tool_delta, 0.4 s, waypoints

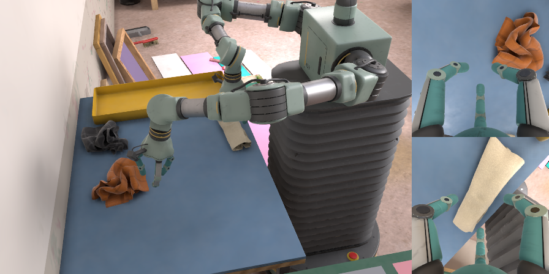R 52 886 1244, -1 100 0, 97 0 23, 93, tips 0 -54 147, 47 28 147, -48 28 147. L -201 850 899, -23 97 -4, -93 -21 30, 49, tips 0 32 147, 28 -16 146, -28 -16 146. Base. Camera 961, -3 62 78, 100 5 0

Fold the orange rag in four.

R507429487505500490472t500509500i485491500m515491500 L500500500500500500501t500500500i500500500m500500500 B500500500
